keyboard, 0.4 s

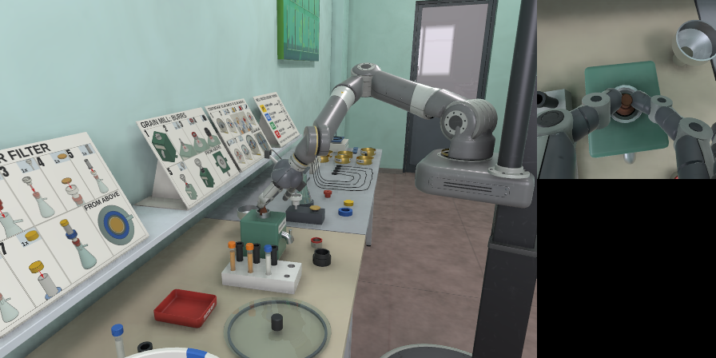R -21 422 1201, -57 77 29, 46 0 89, 7, tips 0 -17 175, 30 112 167, 0 14 178, -30 112 167. Camera 1397, -1 28 96, 100 2 0

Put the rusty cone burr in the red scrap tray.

> a5 r16 s9 q2 x7 index 0 -10 6 ring 0 -9 5
